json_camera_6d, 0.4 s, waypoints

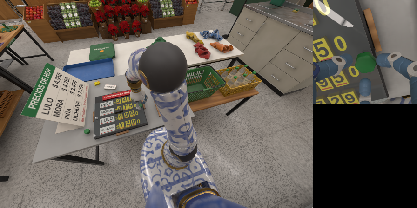R -114 -1 714, -1 55 84, 85 44 -28, 39, tips 0 -28 146, 24 13 146, -23 14 146. Base. Camera 670, 0 -55 -84
{"arm": {"position": [-0.114, -0.001, 0.714], "rotation": [0.525, -0.710, 0.470, 0.851, 0.441, -0.285], "gripper": 0.039, "thumb": [0.000, -0.028, 0.146], "index": [0.024, 0.013, 0.146], "middle": [-0.023, 0.014, 0.146]}, "base": [0.000, 0.000, 0.000]}

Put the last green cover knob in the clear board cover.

{"arm": {"position": [-0.130, -0.003, 0.694], "rotation": [0.456, -0.742, 0.492, 0.890, 0.383, -0.248], "gripper": 0.045, "thumb": [0.000, -0.031, 0.146], "index": [0.027, 0.015, 0.146], "middle": [-0.027, 0.015, 0.146]}, "base": [0.000, 0.000, 0.000]}
